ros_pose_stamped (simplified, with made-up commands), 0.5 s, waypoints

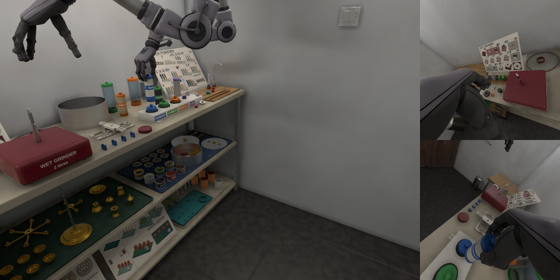R 351 -218 1014, 1 0 -100, 69 72 1, 35, tips 15 22 124, 23 71 125, 5 72 125, -12 41 57, -27 38 53. L 553 286 1184, 0 0 -100, -100 0 0, 96, tips 15 12 123, 26 -105 124, 5 -106 125, -16 -106 122, -40 -102 103. Base. Camera 276 1037 1252, -15 -89 -42, -98 18 -3
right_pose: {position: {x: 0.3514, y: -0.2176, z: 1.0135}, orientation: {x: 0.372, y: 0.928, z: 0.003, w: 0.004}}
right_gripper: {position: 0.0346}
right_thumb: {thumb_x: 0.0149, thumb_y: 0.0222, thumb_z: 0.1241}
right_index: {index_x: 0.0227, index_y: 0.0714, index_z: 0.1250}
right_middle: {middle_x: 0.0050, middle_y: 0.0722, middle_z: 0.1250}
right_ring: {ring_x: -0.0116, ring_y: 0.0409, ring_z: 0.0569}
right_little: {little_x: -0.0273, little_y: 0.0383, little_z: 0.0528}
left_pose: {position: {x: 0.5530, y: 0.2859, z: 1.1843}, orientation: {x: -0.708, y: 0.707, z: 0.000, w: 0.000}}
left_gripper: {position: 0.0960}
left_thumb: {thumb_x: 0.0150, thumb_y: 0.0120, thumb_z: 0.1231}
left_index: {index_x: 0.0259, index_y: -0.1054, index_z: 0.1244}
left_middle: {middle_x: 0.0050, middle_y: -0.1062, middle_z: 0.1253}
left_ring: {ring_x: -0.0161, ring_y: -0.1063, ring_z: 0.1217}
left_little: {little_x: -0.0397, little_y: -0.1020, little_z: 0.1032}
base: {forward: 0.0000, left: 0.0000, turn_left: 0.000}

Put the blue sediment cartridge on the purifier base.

right_pose: {position: {x: 0.3518, y: -0.1842, z: 1.0058}, orientation: {x: 0.323, y: 0.946, z: 0.001, w: 0.000}}
right_gripper: {position: 0.0197}
right_thumb: {thumb_x: 0.0159, thumb_y: 0.0390, thumb_z: 0.1201}
right_index: {index_x: 0.0217, index_y: 0.0629, index_z: 0.1232}
right_middle: {middle_x: 0.0050, middle_y: 0.0627, middle_z: 0.1222}
right_ring: {ring_x: -0.0116, ring_y: 0.0429, ring_z: 0.0559}
right_little: {little_x: -0.0275, little_y: 0.0401, little_z: 0.0510}
left_pose: {position: {x: 0.5533, y: 0.2853, z: 1.1841}, orientation: {x: -0.707, y: 0.707, z: 0.000, w: -0.001}}
base: {forward: -0.0003, left: -0.0001, turn_left: 0.000}
